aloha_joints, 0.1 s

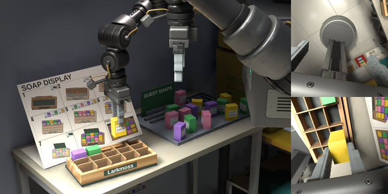R joints 94 29 -111 96 -71 1 -59, 535 -233 157, -1 0 -100, 58 -81 0, 29. L joints 129 10 -86 131 -70 35 -140, 313 51 427, 0 0 -100, 0 -100 0, 110. Torso joints 873. Base. Camera 259 1253 821, 11 -92 -36, -99 -11 -2
[2.252, 0.166, -1.494, 2.292, -1.213, 0.612, -2.445, 1.00, 1.633, 0.508, -1.933, 1.668, -1.239, 0.026, -1.038, 0.27, 0.873, 0.000, 0.000, 0.000]

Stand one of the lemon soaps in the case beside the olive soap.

[2.253, 0.164, -1.493, 2.290, -1.213, 0.613, -2.443, 1.00, 1.610, 0.399, -1.940, 1.500, -1.220, 0.055, -1.086, 0.23, 0.873, 0.000, 0.000, 0.000]
